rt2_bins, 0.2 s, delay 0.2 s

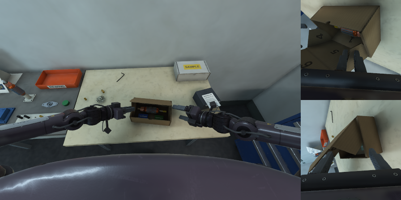R 401 -147 930, 49 68 -55, -22 -51 -83, 85. L 436 105 906, 45 -70 -54, 52 71 -48, 14. Base. Head 0 58. Camera 122 -1 1504, 53 0 -85, 0 -100 0

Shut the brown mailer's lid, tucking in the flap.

0 133 129 127 161 176 102 59 128 128 128 128 128 128 233 128 128 128 128 128
